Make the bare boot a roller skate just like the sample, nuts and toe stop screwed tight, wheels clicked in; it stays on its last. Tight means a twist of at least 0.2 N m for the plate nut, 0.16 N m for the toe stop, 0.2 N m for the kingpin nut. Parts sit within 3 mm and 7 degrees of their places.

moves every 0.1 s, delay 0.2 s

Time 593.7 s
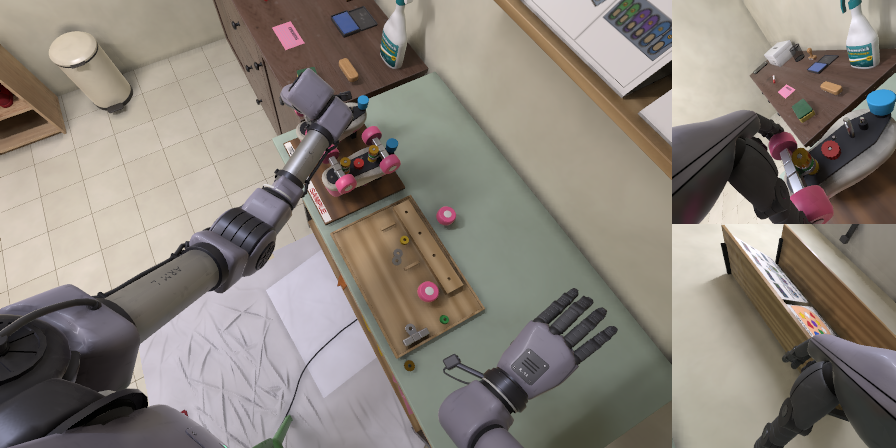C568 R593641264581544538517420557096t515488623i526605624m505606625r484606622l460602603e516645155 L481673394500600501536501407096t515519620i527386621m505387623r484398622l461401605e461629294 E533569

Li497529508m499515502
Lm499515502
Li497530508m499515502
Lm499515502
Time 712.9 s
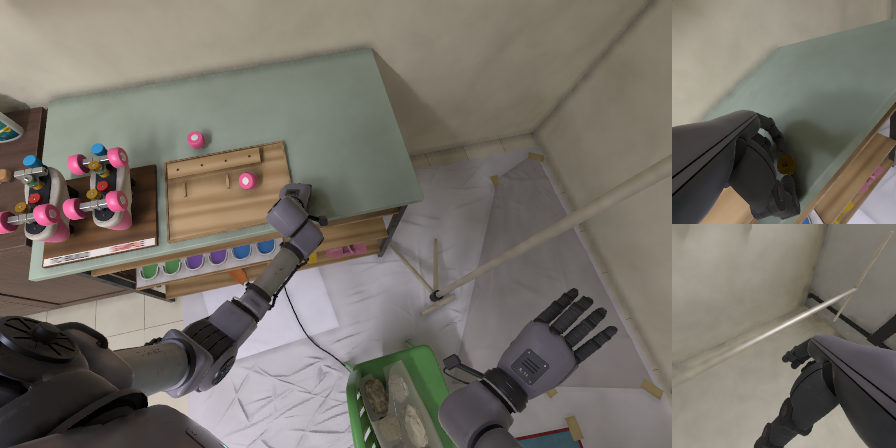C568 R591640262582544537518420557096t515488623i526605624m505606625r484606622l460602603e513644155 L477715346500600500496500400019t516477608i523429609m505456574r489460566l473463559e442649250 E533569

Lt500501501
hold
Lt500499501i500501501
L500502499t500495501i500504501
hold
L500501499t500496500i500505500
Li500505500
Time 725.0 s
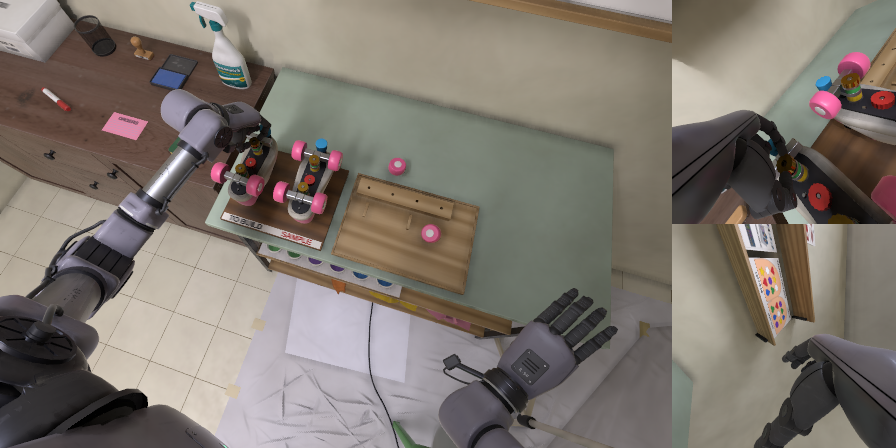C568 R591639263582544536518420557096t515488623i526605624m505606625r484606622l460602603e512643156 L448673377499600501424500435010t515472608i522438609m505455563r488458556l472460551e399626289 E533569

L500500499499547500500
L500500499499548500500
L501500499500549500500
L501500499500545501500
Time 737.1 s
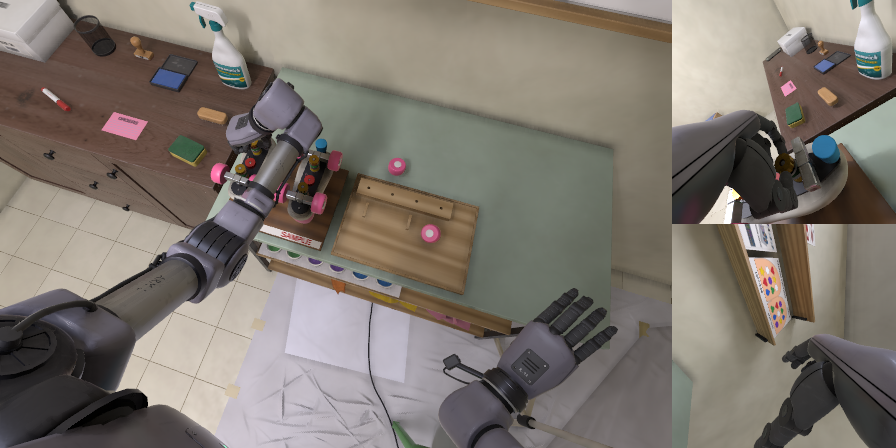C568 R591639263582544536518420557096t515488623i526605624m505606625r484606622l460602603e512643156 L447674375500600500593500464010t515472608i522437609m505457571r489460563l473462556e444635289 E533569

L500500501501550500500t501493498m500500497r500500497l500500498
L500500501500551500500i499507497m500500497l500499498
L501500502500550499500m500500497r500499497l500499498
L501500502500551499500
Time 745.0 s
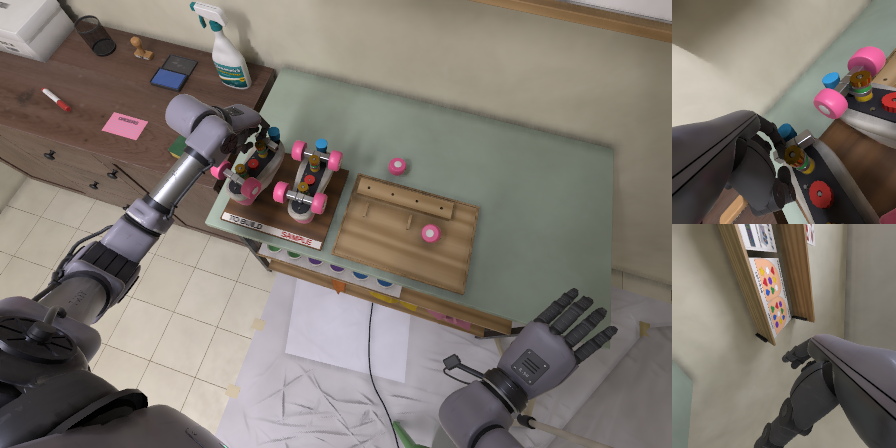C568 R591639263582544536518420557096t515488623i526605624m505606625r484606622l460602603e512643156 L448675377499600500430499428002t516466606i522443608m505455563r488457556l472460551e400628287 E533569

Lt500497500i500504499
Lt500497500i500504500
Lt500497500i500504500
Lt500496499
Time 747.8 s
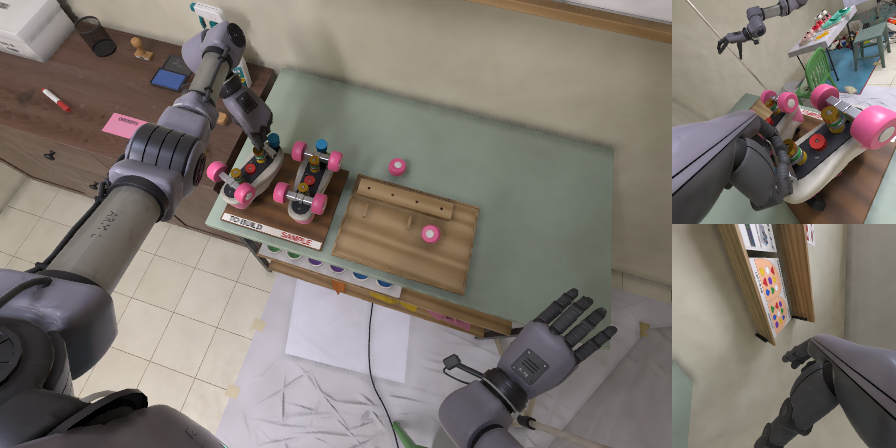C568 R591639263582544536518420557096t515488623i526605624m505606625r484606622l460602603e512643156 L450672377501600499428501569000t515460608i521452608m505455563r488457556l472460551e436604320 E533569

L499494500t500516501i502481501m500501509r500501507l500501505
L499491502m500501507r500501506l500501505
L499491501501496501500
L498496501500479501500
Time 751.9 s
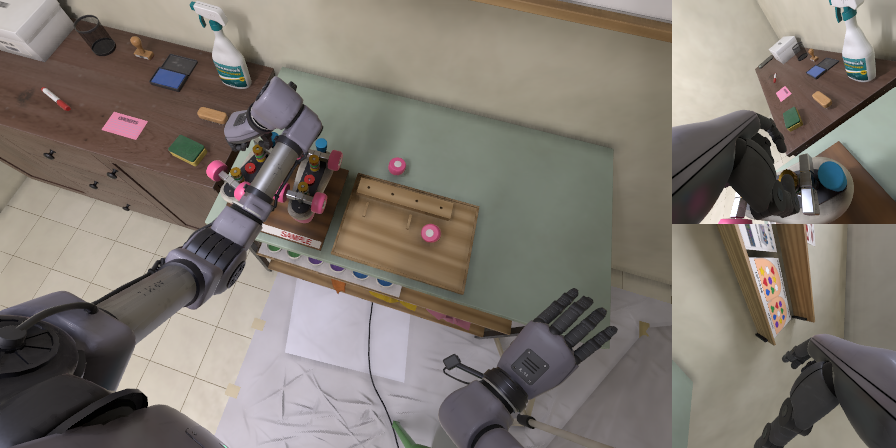C568 R591639263582544536518420557096t515488623i526605624m505606625r484606622l460602603e512643156 L449670372500600500593500464017t515476609i523431609m505457574r489460566l473462559e445636288 E533569

L502504495500509499500
L501506498
L500507500500502500500
L500507500
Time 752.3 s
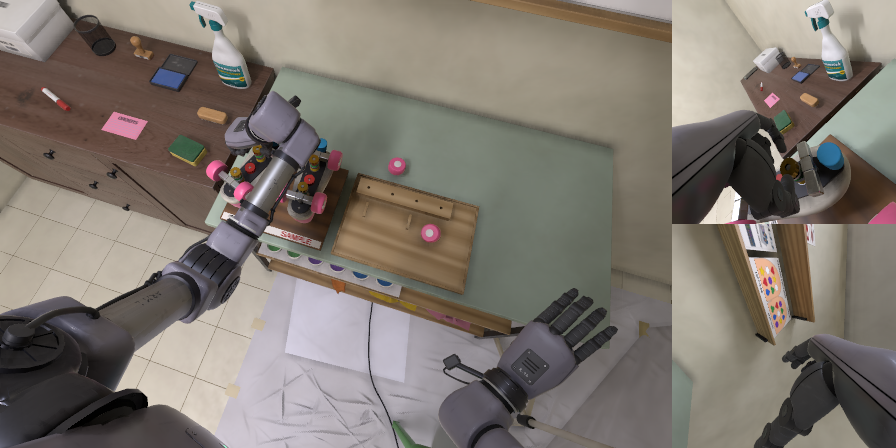C568 R591639263582544536518420557096t515488623i526605624m505606625r484606622l460602603e512643156 L450672370500600499588499452017t515476609i523431609m505457574r489460566l473462559e443639283 E533569

L500507500
hold
L500501500
hold
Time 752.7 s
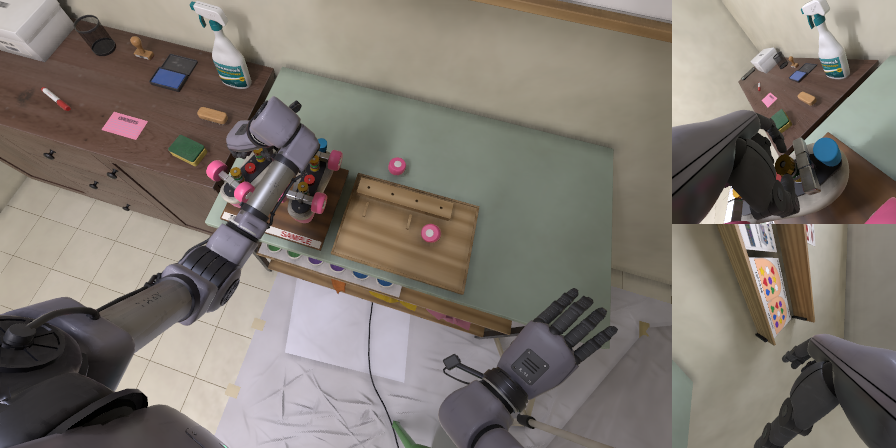C568 R591639263582544536518420557096t515488623i526605624m505606625r484606622l460602603e512643156 L450674370500600499587499452017t515476609i523431609m505457574r489460566l473462559e443639283 E533569

hold
Lt500496500i500503501
Lt500494500i500504501
Li500505500
Lt500502499i499506499
Li499506499
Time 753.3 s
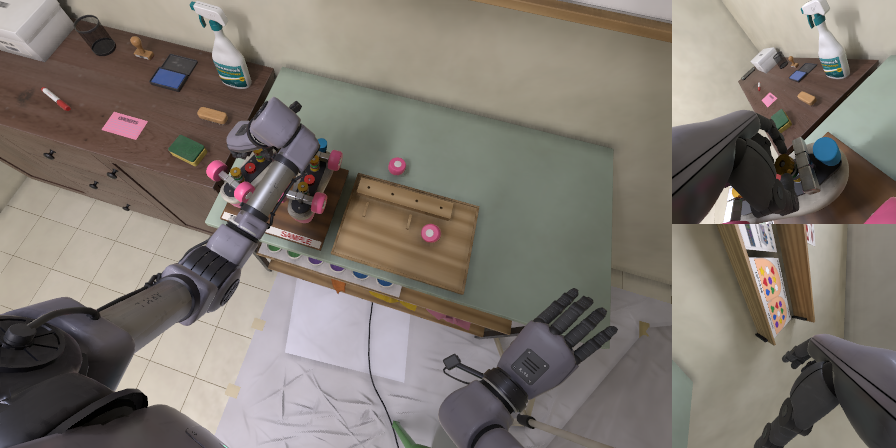C568 R591639263582544536518420557096t515488623i526605624m505606625r484606622l460602603e512643156 L450674370500600499587499452013t515473609i523434610m505457574r489460566l473462559e443639283 E533569

hold
Lt500498499i500501499
Lt501495499i500502498m500500498r500500498l500500498
Lm500500497r500500497
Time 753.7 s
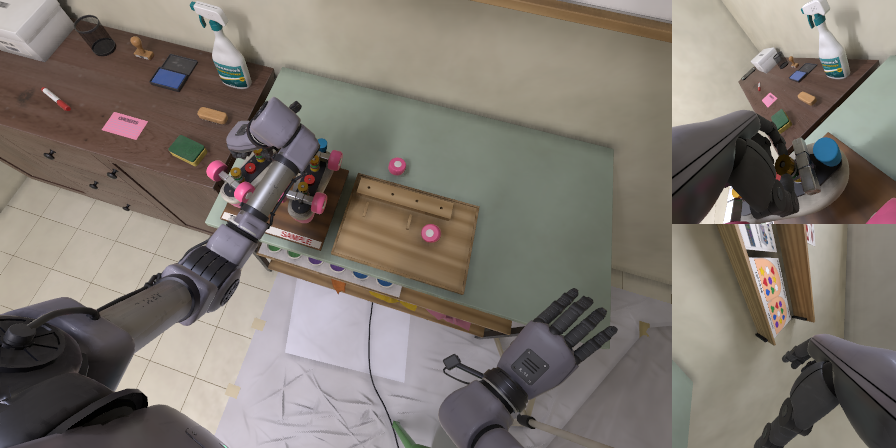C568 R591639263582544536518420557096t515488623i526605624m505606625r484606622l460602603e512643156 L450674370500600499588500452013t515476608i522439610m505457574r489460566l473462559e443639283 E533569

Li500504498m500500497l500500497
L500500500501511500500t500496499m500500497r500500497
L500500501501531500500i499505498m500500497r500500497l500500498
L499500502500545500500t500496499m500500497l500500498
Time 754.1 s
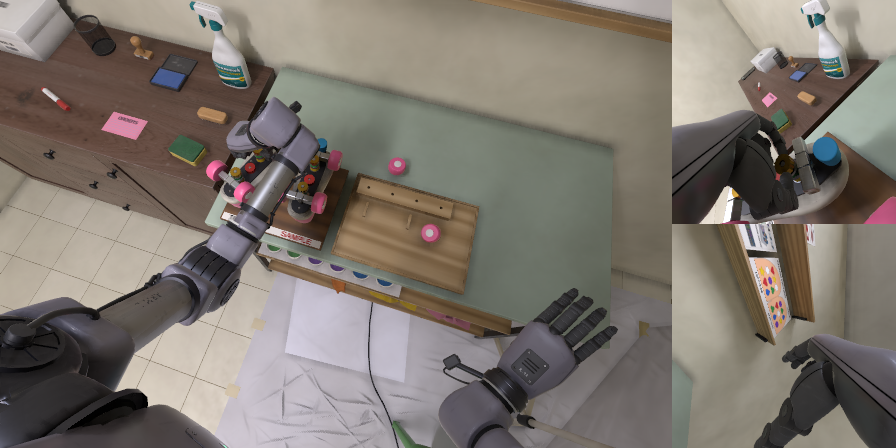C568 R591639263582544536518420557096t515488623i526605624m505606625r484606622l460602603e512643156 L450674370500600499586499450010t516473608i522439609m505457571r489460563l473462557e441640281 E533569

L499500502500549499500m500500497r500500497l500500498
L500499502500550499500t501495498i500506498m500500497l500499498
L500499501501550499500t501494498m500500497r500499497l500499498
L502500502501550499500t500493498i499507498m500500497l500499498
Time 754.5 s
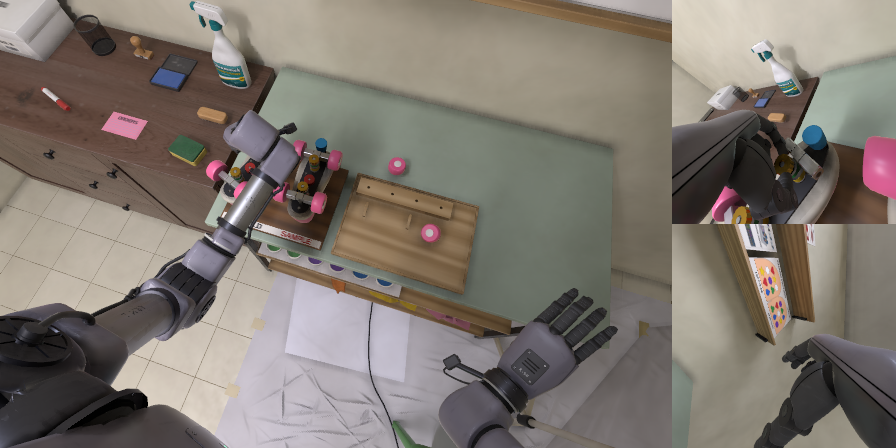C568 R591639263582544536518420557096t515488623i526605624m505606625r484606622l460602603e512643156 L450674371500600499538499408010t516473608i522439609m505457567r489460559l473462554e424642275 E533569

L503500502500550499500m500499498l500499498
L505500500500550498500t500494498m500499498r500499499
L505500498499549498500t501495498i500504498l500499499
L506501497499548498500i500504498m500499499r500499499
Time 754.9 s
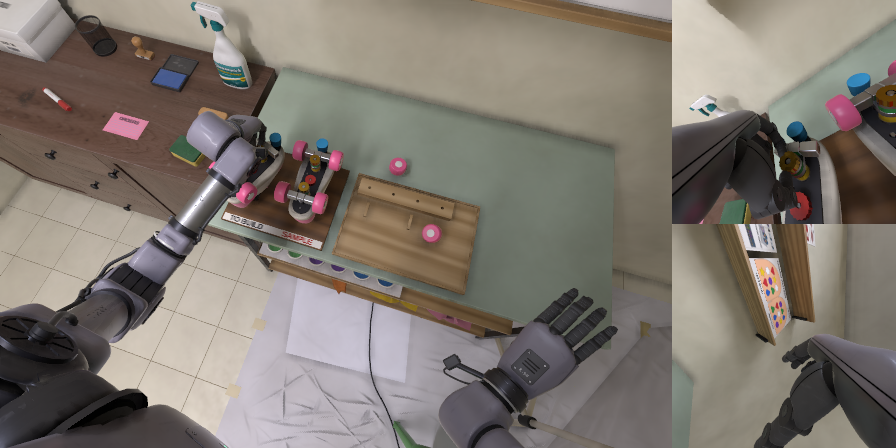C568 R591639263582544536518420557096t515488623i526605624m505606625r484606622l460602603e512643156 L449674372498600500464499407006t515470608i522442609m505456564r488459557l472461552e403635278 E533569

L504501496499546498500i500506497r500499499
L503501495499546499500
L502501495499547499500
L501502495499548499500
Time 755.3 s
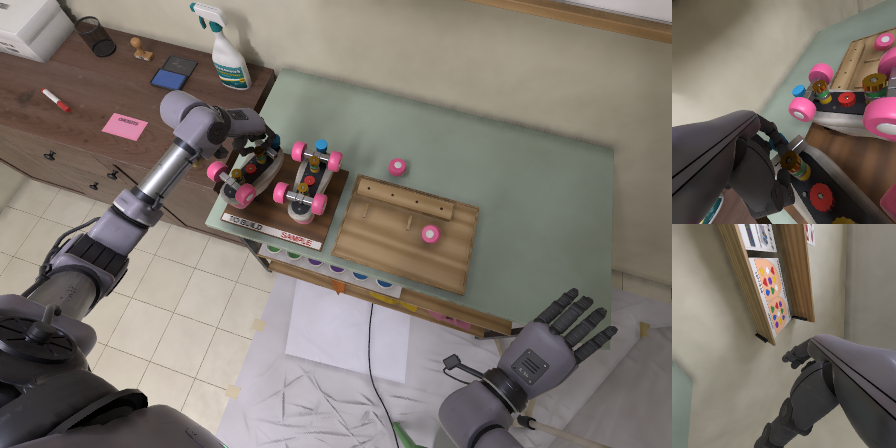C568 R591639263582544536518420557096t515488623i526605624m505606625r484606622l460602603e512643156 L451674373499600500412500453006t514468607i522440609m505455563r488458556l472460551e399626290 E533569

L501502495500550500500
L501502495500550501500t502495499i499508497
L500503496499550501500
L499503496499549501500
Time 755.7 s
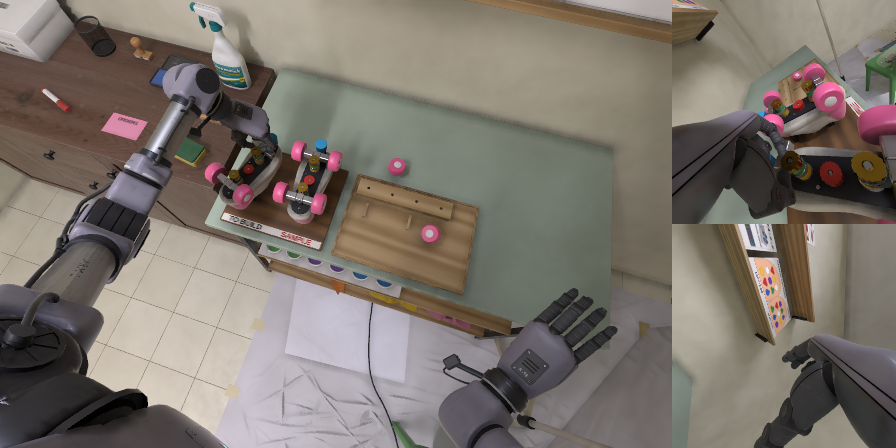C568 R591639263582544536518420557096t515488623i526605624m505606625r484606622l460602603e512643156 L452674372501600501403500525005t515469607i522442608m505455563r488457556l472460551e416621304 E533569

L499502495500548501500t502493499
L500501495499537501500
L500501497499517502500
L498501498
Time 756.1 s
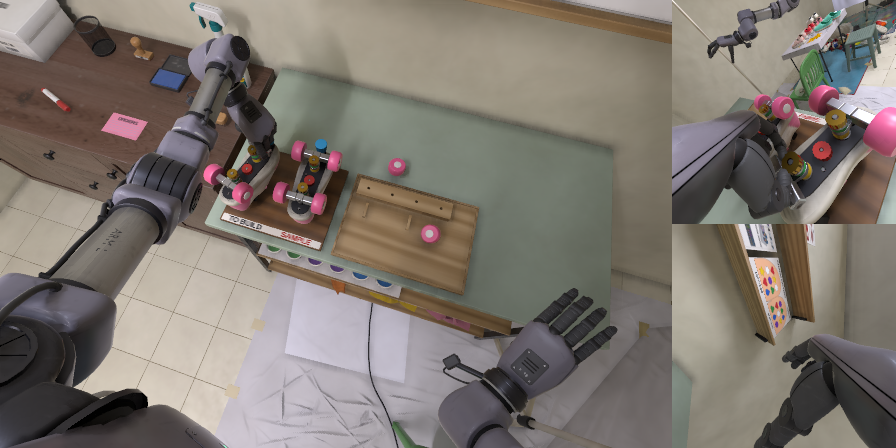C568 R591639263582544536518420557096t515488623i526605624m505606625r484606622l460602603e512643156 L452674371502600500444501583003t515468607i522445608m505455563r488457556l472460551e439608317 E533569

L498501498500501501500t502494498i500505498
hold
Lt502493498
L499500499500500500500i499505498
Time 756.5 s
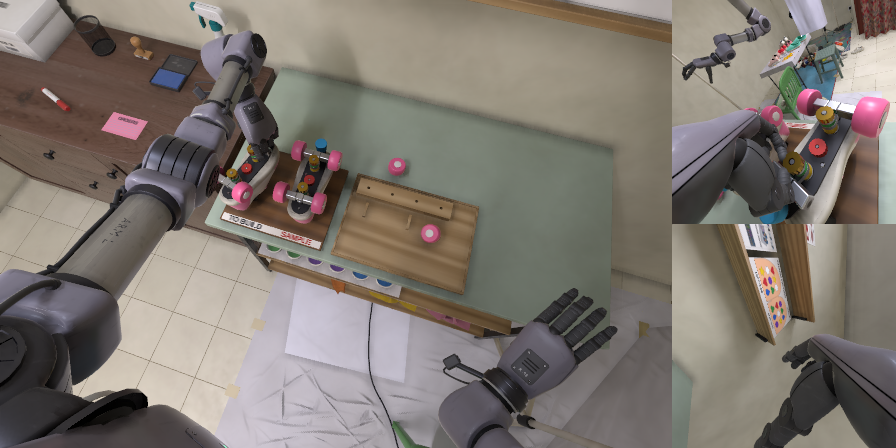C568 R591639263582544536518420557096t515488623i526605624m505606625r484606622l460602603e512643156 L452674371501600500452501588001t514467607i522446608m505455563r488457556l472460551e440607318 E533569

hold
hold
L499501500t502493497i499506497
Lt502493498
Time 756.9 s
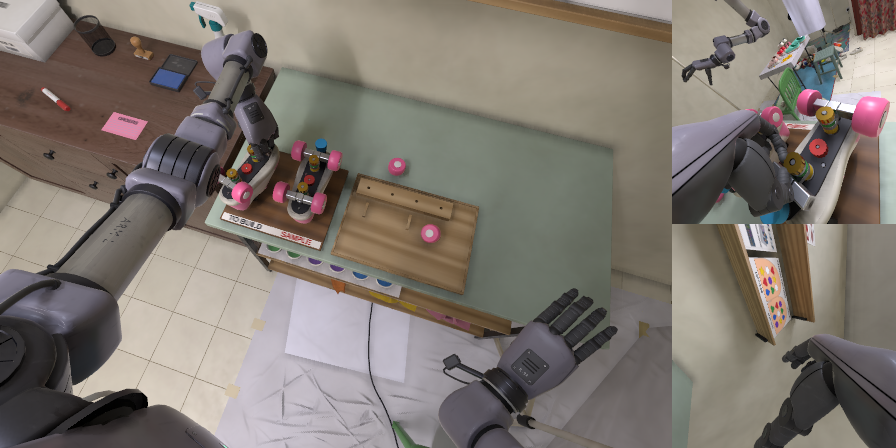C568 R591639263582544536518420557096t515488623i526605624m505606625r484606622l460602603e512643156 L452674371501600500453501588000t514466607i521447608m505455563r488457556l472460551e440607318 E533569

Lt501497499i500502499
L497501500500499501500t499504501i500497501
L497501500500498501500
Lt500505502i500497501
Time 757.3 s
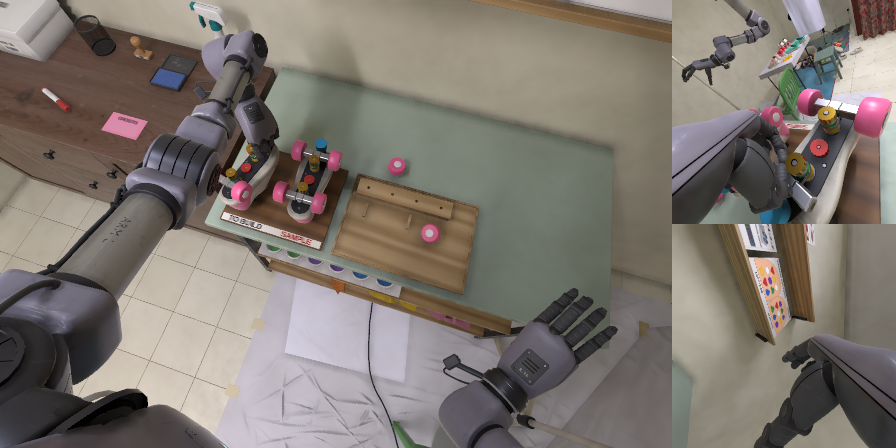C568 R591639263582544536518420557096t515488623i526605624m505606625r484606622l460602603e512643156 L452674371501600499452501588000t514462606i521450607m505455563r488457556l472460551e441607318 E533569

Lt500505502i500497501
Lt500506502i500497500
Lt501511503i501494500m500500501r500500501l500500501
Lt502515504i501489501m500501505r500501505l500501504
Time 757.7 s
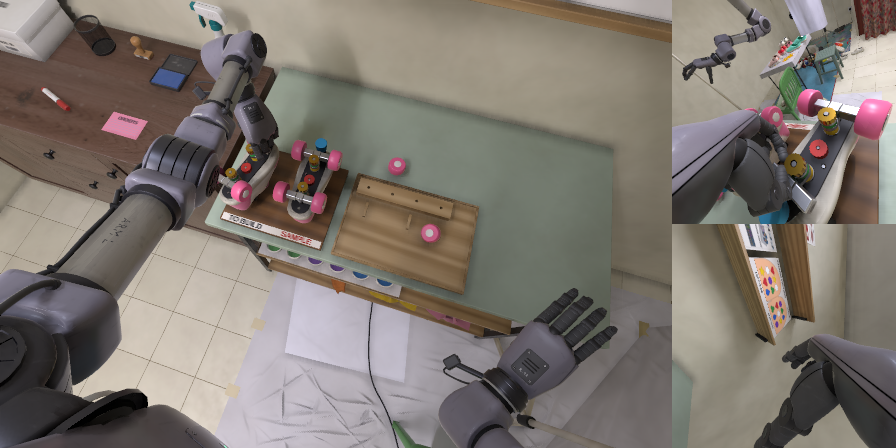C568 R591639263582544536518420557096t515488623i526605624m505606625r484606622l460602603e512643156 L452674371501600499451501587000t513464606i522446608m505455563r488457556l472460551e440607318 E533569

Lt503518502i501487501m500500506r500503506
Lt503518500i501488501m500500506r500503507l500501505
Lm500500506r500501505l500501504
Li500496500m500501505r500500504l500501504
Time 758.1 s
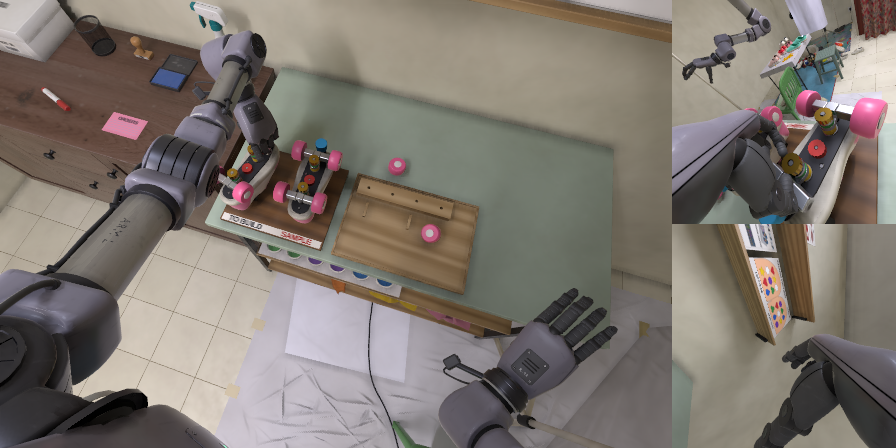C568 R591639263582544536518420557096t515488623i526605624m505606625r484606622l460602603e512643156 L452674371500600499451501587021t515480608i523433609m505456568r489460561l473461555e440607318 E533569

hold
Lt500501498i500499500
Lt500500498m500500501
Lt500498498
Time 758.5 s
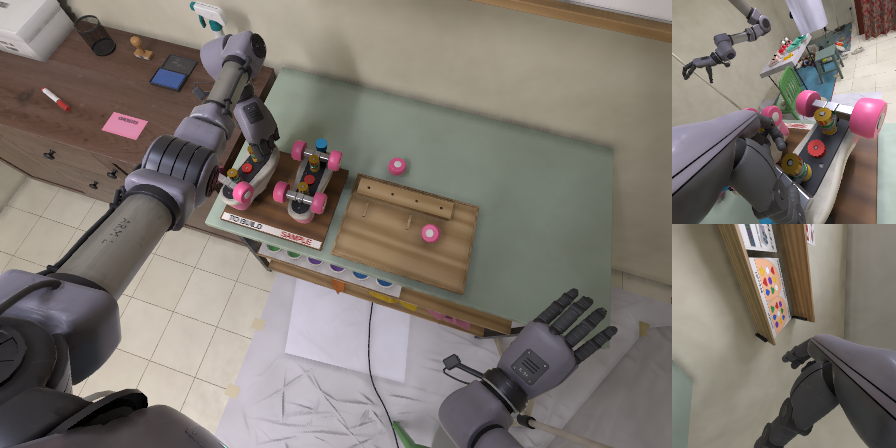C568 R591639263582544536518420557096t515488623i526605624m505606625r484606622l460602603e512643156 L452674371500600500451500587031t517488609i523428609m505456573r489460566l473462559e440607318 E533569

Lt499498498
Lt499498498
Lt499498499
L500498500t499499499
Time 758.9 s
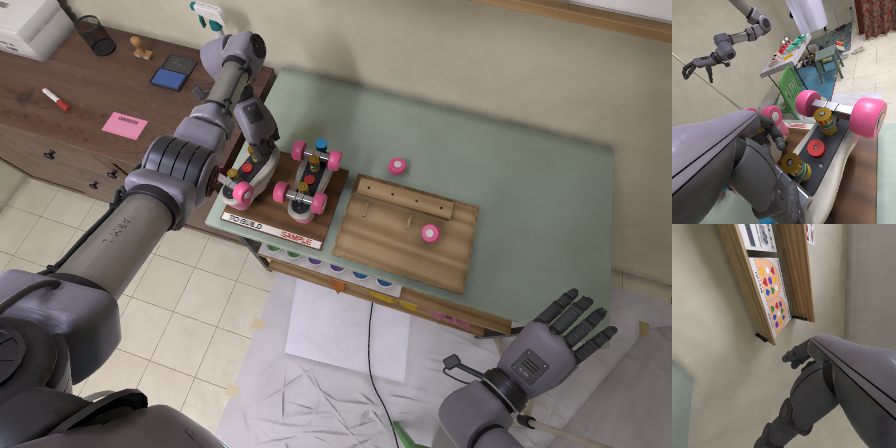C568 R591639263582544536518420557096t515488623i526605624m505606625r484606622l460602603e512643156 L452674371500600500451501587028t517485608i523428609m505456574r489460566l473462559e440607318 E533569

L500496501
L500496501t499498500
Lt500498501
Lt500497501
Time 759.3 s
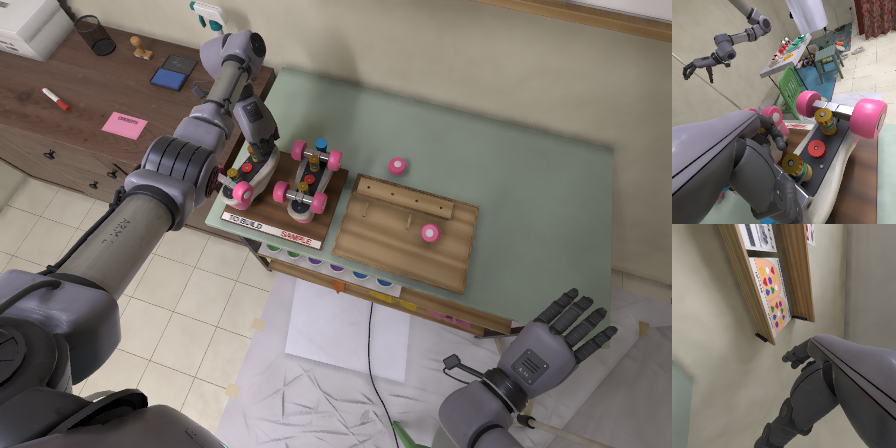C568 R591639263582544536518420557096t515488623i526605624m505606625r484606622l460602603e512643156 L452673371500600500451501587026t516483607i523428609m505456574r489460566l473462559e440607318 E533569

hold
hold
hold
L498501500t500498500i500502500
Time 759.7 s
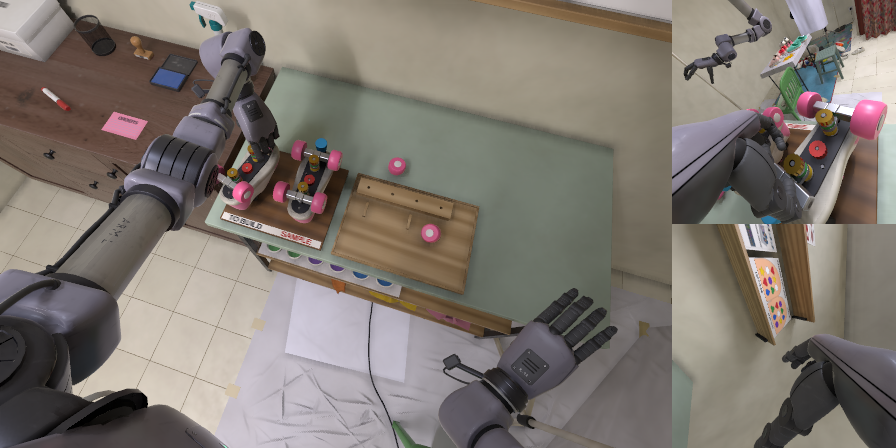C568 R591639263582544536518420557096t515488623i526605624m505606625r484606622l460602603e512643156 L452673371500600499451501587023t516480608i523428609m505456574r489460566l473462559e440607318 E533569

L495501500
L496500500501500501500t500499500i500501500
Lt500499500i500501500
Lt500496499i500504499m500500498r500500499l500500499
Lt500501500i500501500m500501500r500500501l500501500
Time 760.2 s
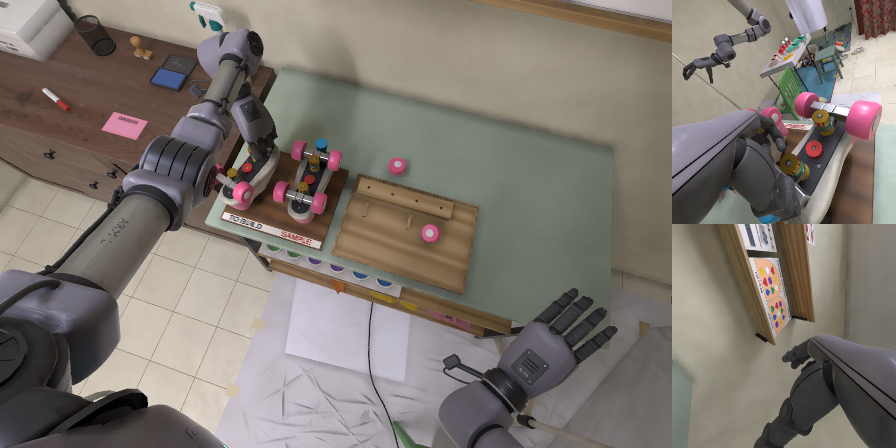C568 R591639263582544536518420557096t515488623i526605624m505606625r484606622l460602603e512643156 L450673371499600500451499587021t516478608i523429609m505456574r489460566l473462559e439609317 E533569

Lt500501500i500499500m500500501
Li500498501m500500501r500500501l500500501
L500500500500499500500
L499500500500490499500
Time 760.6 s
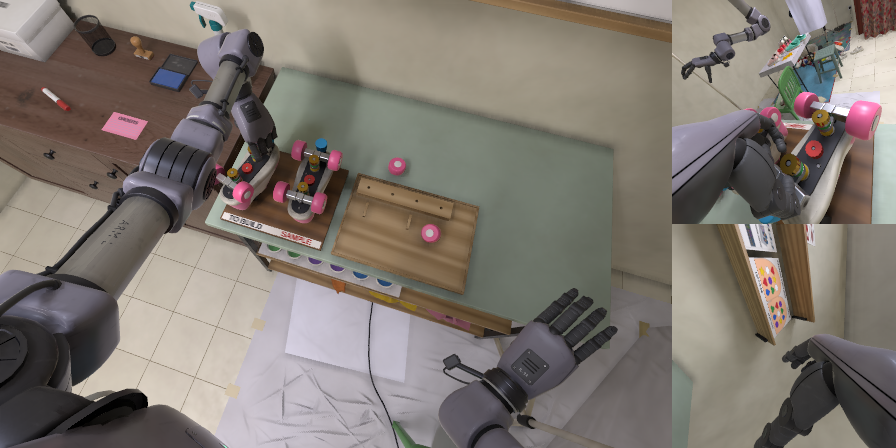C568 R591639263582544536518420557096t515488623i526605624m505606625r484606622l460602603e512643156 L450673371499600500451499587020t516478608i523430609m505457574r489460566l473463559e439609317 E533569

L497500501500481499500
L495500500499476500500
L496500500499473500500
L497500501500463500500
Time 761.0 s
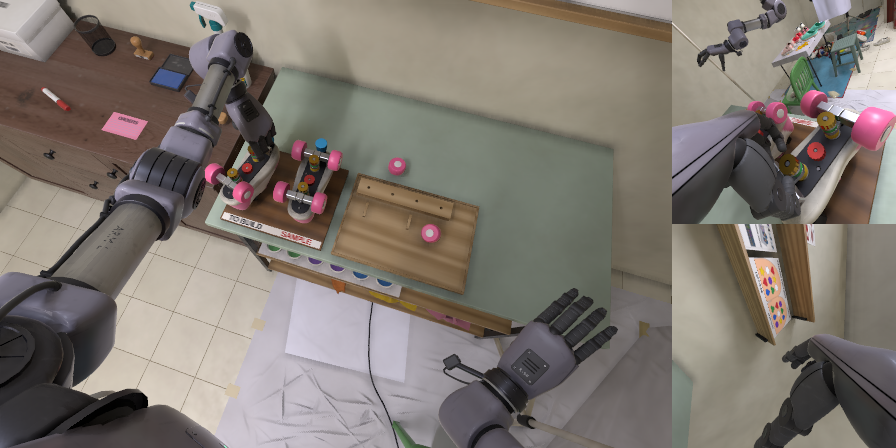C568 R591639263582544536518420557096t515488623i526605624m505606625r484606622l460602603e512643156 L449673372500600500432500573020t516478608i523430610m505456574r489460566l473462560e430613314 E533569

L498500501500453499500
L498500500500449499500
L499500500500448499500
L500500500500450498500
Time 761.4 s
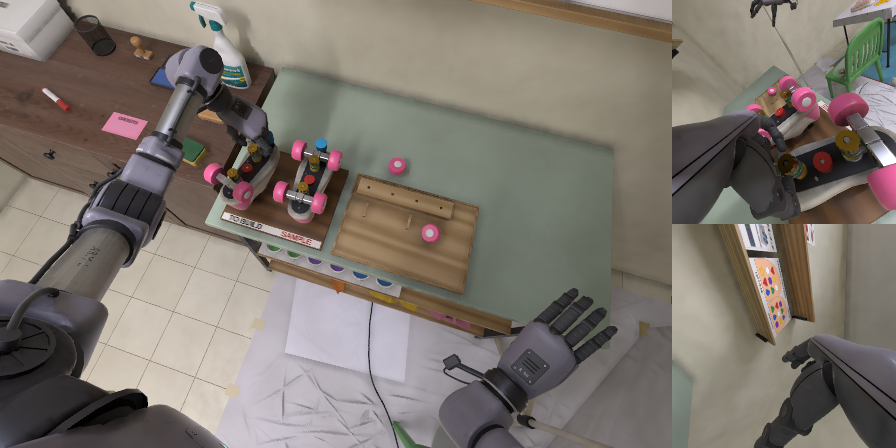C568 R591639263582544536518420557096t515488623i526605624m505606625r484606622l460602603e512643156 L448673372498600500401498517020t516478608i523430610m505456574r489460566l473462560e409621301 E533569

L499501499501451498500
L499501499501451499500
L499500499500453499500
L500500500501451500500
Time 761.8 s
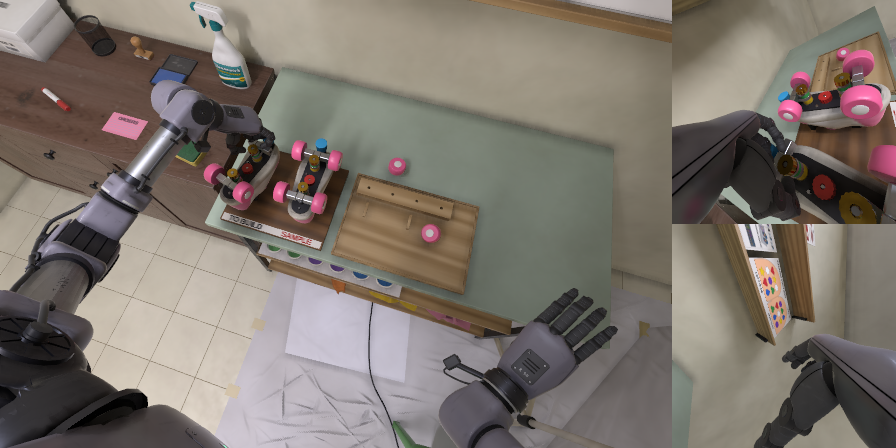C568 R591639263582544536518420557096t515488623i526605624m505606625r484606622l460602603e512643156 L448673372499600499416499445020t516478608i523430610m505456574r489460566l473462560e394625287 E533569

L500500500501453500500
L500501499501470500500
L499502500501490501500
hold
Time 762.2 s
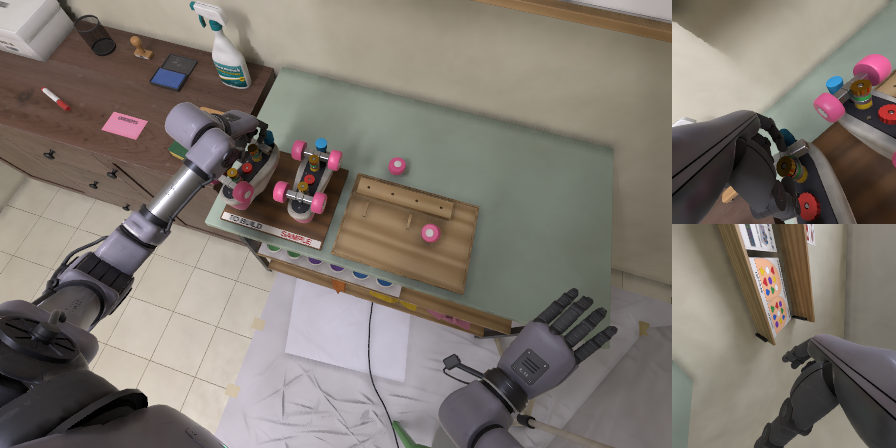C568 R591638263582544536518420557096t515488623i526605624m505606625r484606622l460602603e512643156 L448673372501600499463500407020t516478608i523430610m505456574r489460566l473462560e400634278 E533569

hold
L501501500500500500500
hold
L500500500t500498500i500502500
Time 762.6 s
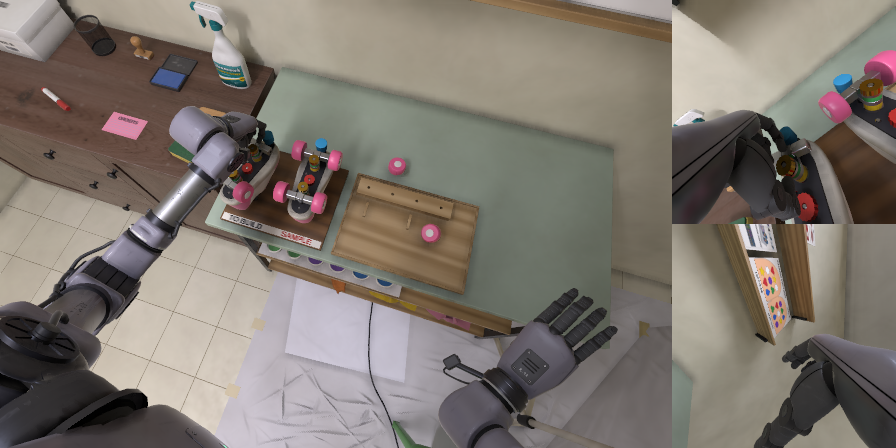C568 R591639263582544536518420557096t515488623i526605624m505606625r484606622l460602603e512643156 L447673372500600500465500406020t516478608i523430610m505456574r489460566l473462560e401634277 E533569

Lt500495500i500505500
hold
Li500505500
Lt500503500i500505500
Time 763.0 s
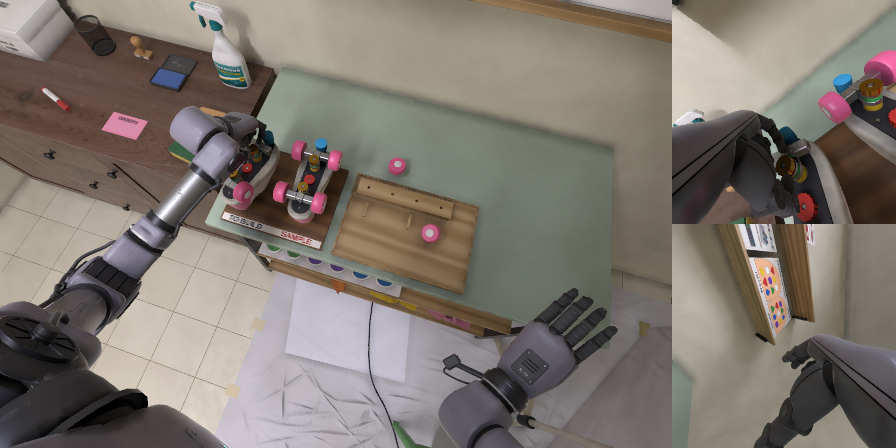C568 R591639263582544536518420557096t515488623i526605624m505606625r484606622l460602603e512643156 L447673372500600500465500406015t516475608i523434610m505456574r489460566l473462560e401634277 E533569

Li500505500
Li500505500
Li500503500
Lt500497499i500502498r500500499l500500499
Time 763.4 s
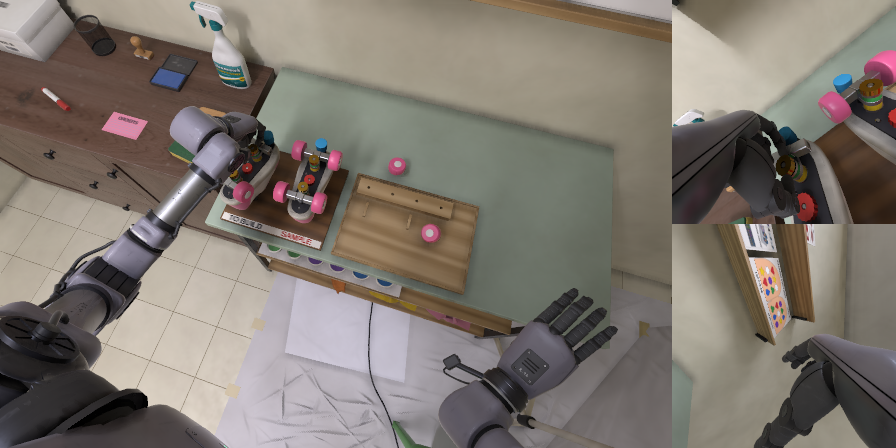C568 R591639263582544536518420557096t515488623i526605624m505606625r484606622l460602603e512643156 L448673372500600500465500406015t516477608i522439610m505456574r489460566l473462560e401634277 E533569

Lt501494499i500504497m500500497r500500497l500500498
Lt501491498i500507496l500500497
Lm500500497r500500497
Lt500492498i499509496m500500497r500500497l500500498
Li499510496m500500497r500500497l500500498
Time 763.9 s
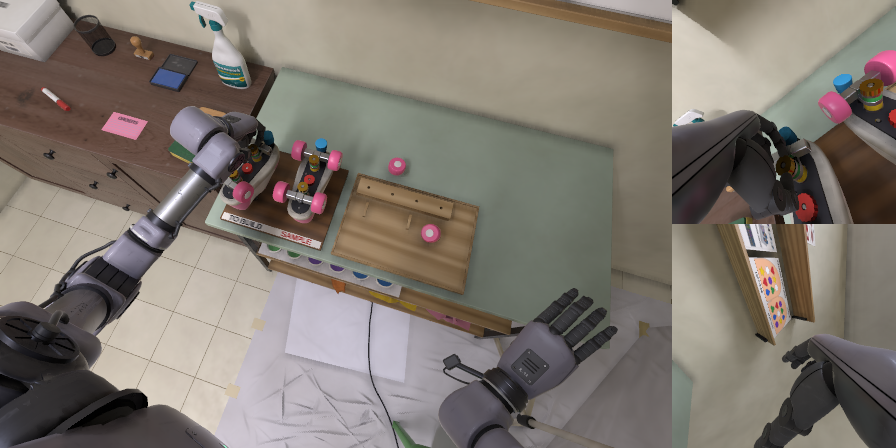C568 R591639263582544536518420557096t515488623i526605624m505606625r484606622l460602603e512643156 L447673372500600500465500406011t516473608i522440609m505456572r489460564l473462557e401634277 E533569

Lm500500497r500500497l500500498
Lm500500497r500500497l500500498
hold
Lt501492497m500500497r500499498l500499498
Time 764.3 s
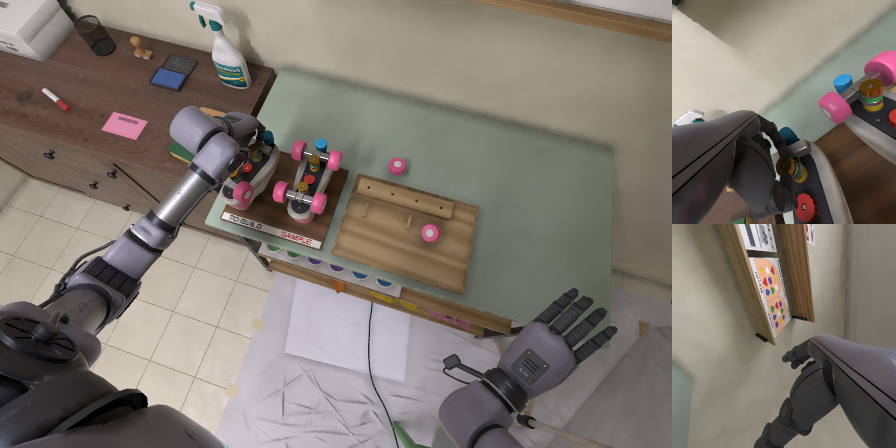C568 R591639263582544536518420557096t515488623i526605624m505606625r484606622l460602603e512643156 L448673372500600500465500406010t515473608i522440610m505456568r489460560l473462555e401634277 E533569

hold
Lm500500497r500499498l500499498
L499501499
hold
Lm500499499r500498499l500499499
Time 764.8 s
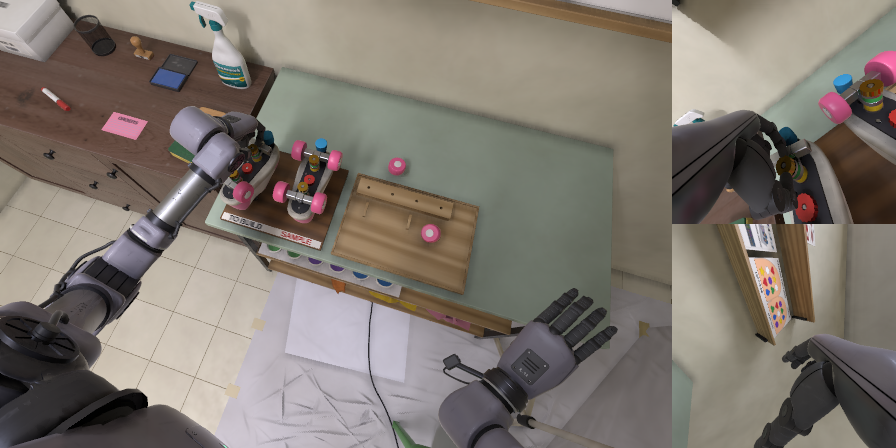C568 R591639263582544536518420557096t515488623i526605624m505606625r484606622l460602603e512643156 L448673372500600500465500406010t515473608i522440610m505456563r488459556l473461552e401634277 E533569

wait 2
L499501500
L500501502
L500501503
L501501504
L501501505
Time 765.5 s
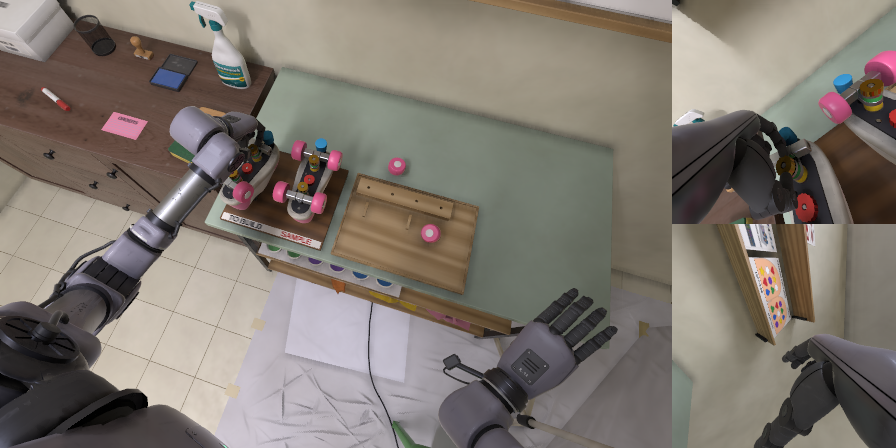C568 R591639263582544536518420557096t515488623i526605624m505606625r484606622l460602603e512643156 L448673372500600500465500406011t515473608i522440610m505455563r488457556l472460551e402634278 E533569

L500501506
L499500506
L499500505
L500500505
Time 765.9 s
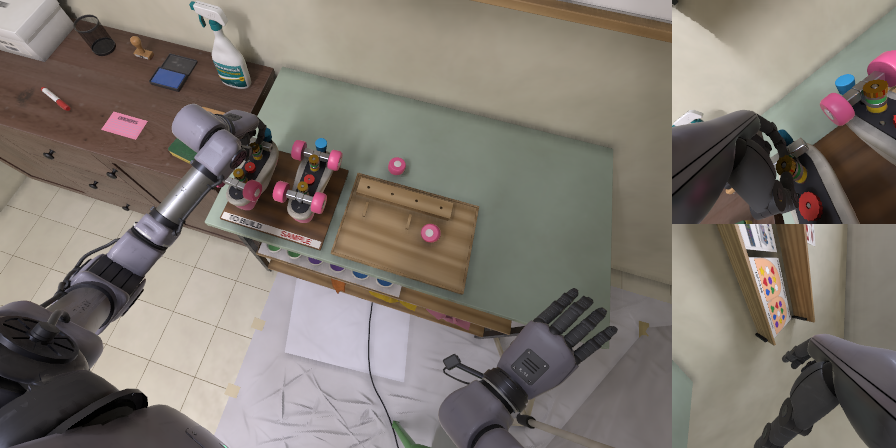C568 R591639263582544536518420557096t515488623i526605624m505606625r484606622l460602603e512643156 L448674374500600500465500406011t516473608i522440610m505455563r488457556l472460551e403635279 E533569

L500500505
L499500505
hold
L500500503
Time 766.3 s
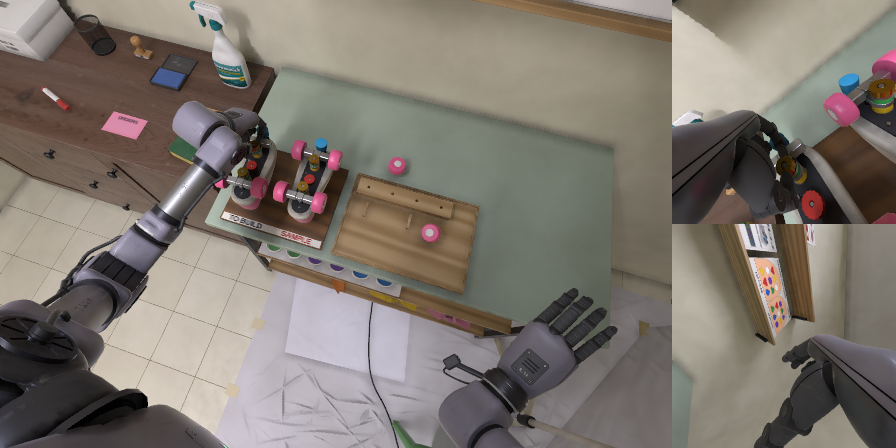C568 R591639263582544536518420557096t515488623i526605624m505606625r484606622l460602603e512643156 L448674375500600500465500406011t516473608i522440610m505455563r488457556l472460551e404634280 E533569

hold
hold
L500500500
L499499498
hold
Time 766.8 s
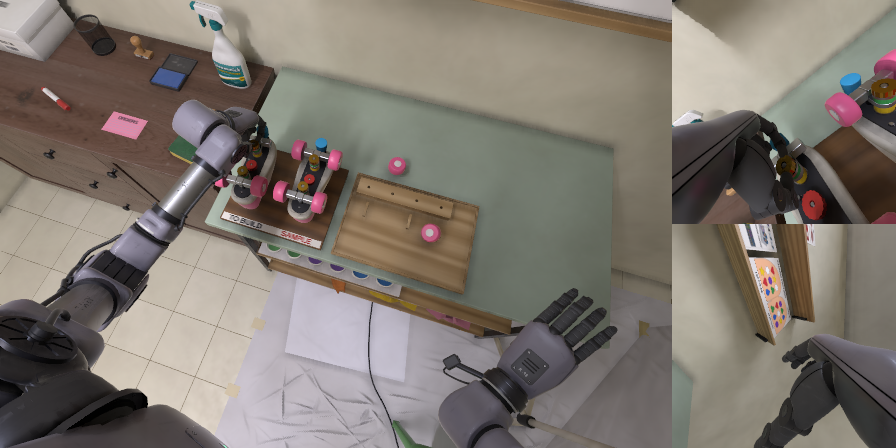C568 R591639263582544536518420557096t515488623i526605624m505606625r484606622l460602603e512643156 L448674375500600500465500406011t516473608i522440610m505455563r488457556l472460551e404634280 E533569

L499500500
hold
hold
L500500500500521500500
L500500500500542500500
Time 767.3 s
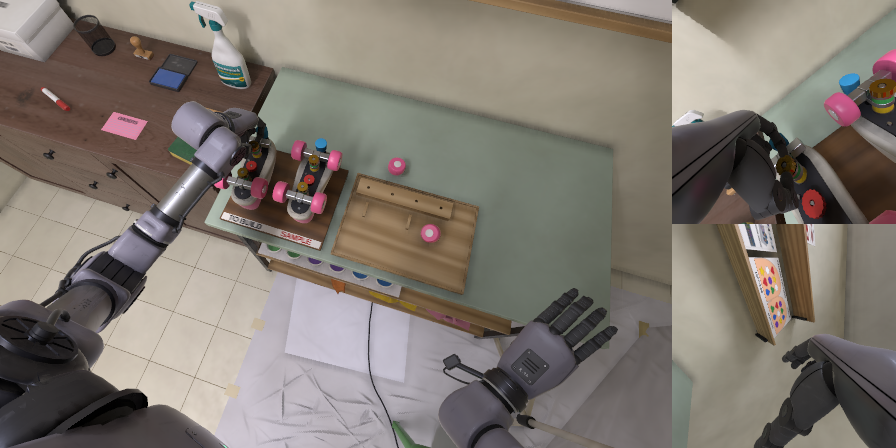C568 R591639263582544536518420557096t515488623i526605624m505606625r484606622l460602603e512643156 L448674375500600500465500406011t516473608i522440610m505455563r488457556l472460551e403634279 E533569

L500499500500547500500
L500499500500546499500
L501499500500548499500t501494498i499509496
L501499500500549499500
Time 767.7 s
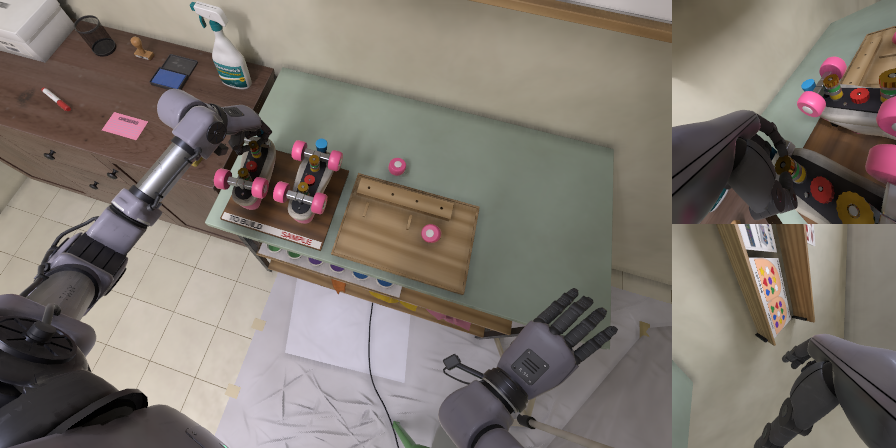C568 R591639263582544536518420557096t515488623i526605624m505606625r484606622l460602603e512643156 L448674375499600500415499447010t515472608i522440610m505455563r488457556l472460551e398626288 E533569

L501499500500549499500
L501500500500550500500
L501500500500552500500
L501500500500548500500
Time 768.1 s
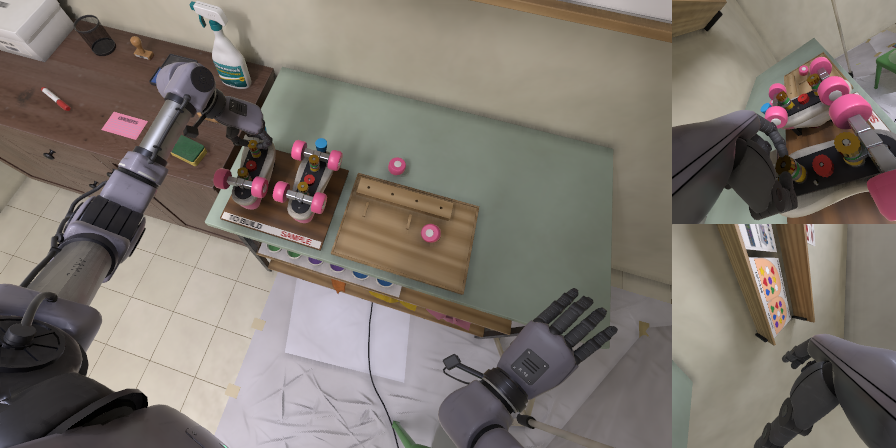C568 R591639263582544536518420557096t515488623i526605624m505606625r484606622l460602603e512643156 L448674375500600501401500517010t515472608i522440610m505455563r488457556l472460551e412621303 E533569

L501499500499530500500
hold
L500499500500502501500
hold
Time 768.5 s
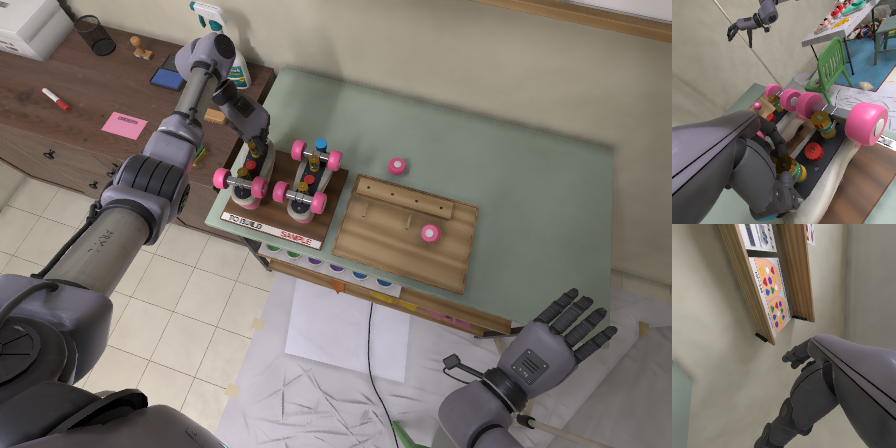C568 R591639263582544536518420557096t515488623i526605624m505606625r484606622l460602603e512643156 L449674374501600500420501559010t515472608i522440610m505455563r488457556l472460551e427613314 E533569

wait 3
L501499501
L501498502
hold
hold
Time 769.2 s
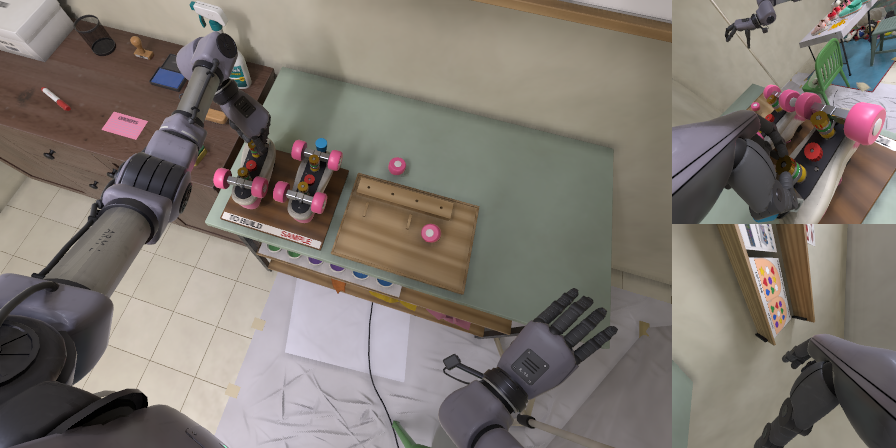C568 R591639263582544536518420557096t515488623i526605624m505606625r484606622l460602603e512643156 L449674374500600500420500560010t515473608i522440611m505455563r488457556l472460551e428613314 E533569

hold
Lt501497499i500505497
L501499502500495500500t500500499i500501500
L500499503500478500500t500501500i500499500
L498500502500460500500
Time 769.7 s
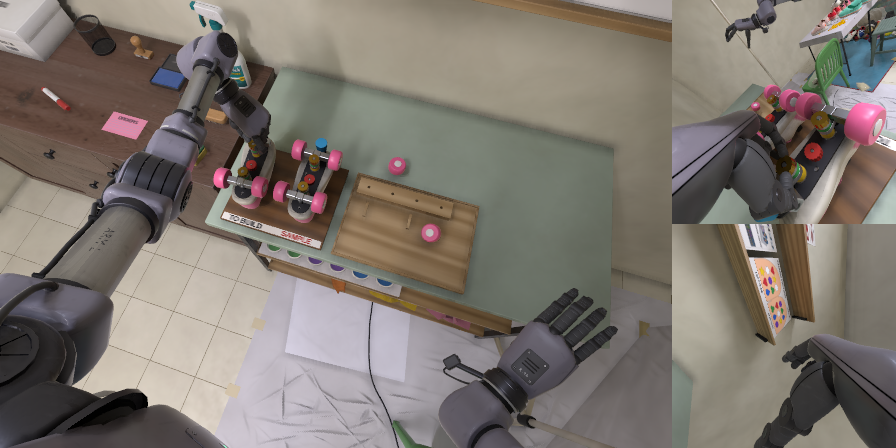C568 R591639263582544536518420557096t515488623i526605624m505606625r484606622l460602603e512643156 L449674375500600500419500559011t515473608i522440611m505455563r488457556l472460551e427613314 E533569

L498501500500452500500t500501500i500500499
L498500500500450499500t500502500i500500499
L499500500500452499500t500506500i500496499m500500501
L498501500500452499500t500507501i501492499m500501505r500502505l500501504
